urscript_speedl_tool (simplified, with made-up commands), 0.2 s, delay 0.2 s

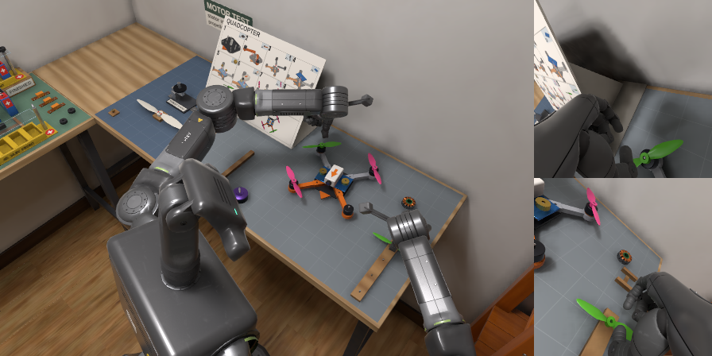R 339 892 554, 0 100 0, 58 0 81, 13, tips 17 27 107, 18 67 108, 6 43 74, -10 40 66, -21 39 60. L 165 843 919, 0 100 0, 21 0 -98, 10, tips 17 -29 107, 18 -65 108, 6 -43 74, -10 -40 66, -22 -39 59. Base. Camera 935, 0 76 65, 100 0 0

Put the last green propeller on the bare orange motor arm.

right: speedl(in_tool([-0.004, 0.007, 0.099, 0.01, -0.02, 0.00]), a=5)
right: rq_move(222)
right: set_thumb([0.000, 0.000, 0.000])
right: set_index([0.000, 0.000, 0.000])
right: set_middle([0.000, 0.000, 0.000])
right: set_ring([0.000, 0.000, 0.000])
right: set_little([0.000, 0.000, 0.000])
left: speedl(in_tool([0.000, 0.000, 0.000, 0.00, 0.00, 0.00]), a=5)
left: rq_move(227)
left: set_thumb([0.000, 0.000, 0.000])
left: set_index([0.000, 0.000, 0.000])
left: set_middle([0.000, 0.000, 0.000])
left: set_ring([0.000, 0.000, 0.000])
left: set_little([0.000, 0.000, 0.000])
set_base([0.000, 0.000, 0.00])
